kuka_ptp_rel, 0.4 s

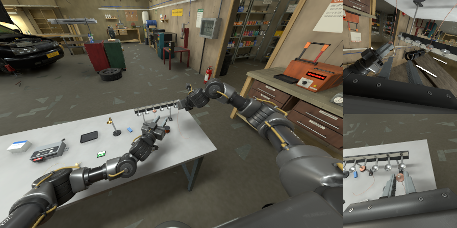R joints 70 39 -58 100 -67 -40 113, 687 -224 195, 72 20 -67, 27 -96 0, 21. L joints 52 15 -89 103 37 -37 40, 595 -93 192, 80 -60 1, 60 80 0, 36. Torso joints 779. Base. Camera 132 -22 624, 74 -20 -65, -26 -97 0

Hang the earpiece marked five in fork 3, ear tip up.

R: PTP_REL {A1 -1.14, A2 -1.35, A3 -0.50, A4 -4.45, A5 4.39, A6 0.21, A7 -5.30}
R: GRIP(18.3)
